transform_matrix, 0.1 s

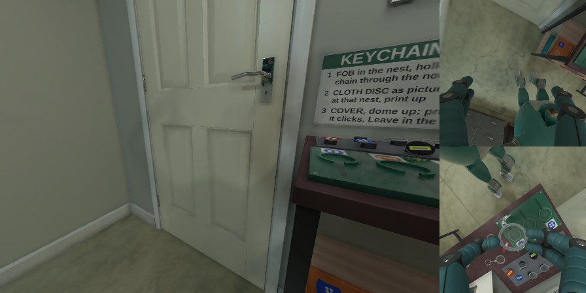R 362 -234 211, -6 10 -99, 81 59 1, 37, tips 0 -28 130, 12 27 131, -12 26 130. L 373 231 271, 0 0 -100, 0 -100 0, 126, tips 0 75 145, 12 -74 147, -12 -74 147. Base. Head 10 15. Camera 190 16 98, 95 16 -25, 17 -99 0
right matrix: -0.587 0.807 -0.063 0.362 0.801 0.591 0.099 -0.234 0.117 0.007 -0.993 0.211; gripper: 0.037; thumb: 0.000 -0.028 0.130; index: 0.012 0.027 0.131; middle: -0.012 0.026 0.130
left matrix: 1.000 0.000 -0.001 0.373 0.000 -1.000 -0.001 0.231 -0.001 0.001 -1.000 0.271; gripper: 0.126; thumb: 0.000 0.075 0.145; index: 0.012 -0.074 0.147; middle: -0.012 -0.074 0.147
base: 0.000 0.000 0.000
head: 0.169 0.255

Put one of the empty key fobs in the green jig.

right matrix: -0.587 0.807 -0.063 0.362 0.801 0.591 0.099 -0.234 0.117 0.008 -0.993 0.211; gripper: 0.022; thumb: 0.000 -0.022 0.128; index: 0.012 0.021 0.129; middle: -0.012 0.023 0.129
left matrix: 1.000 0.000 -0.001 0.373 0.000 -1.000 0.000 0.231 -0.001 0.000 -1.000 0.271
base: 0.004 0.026 0.011
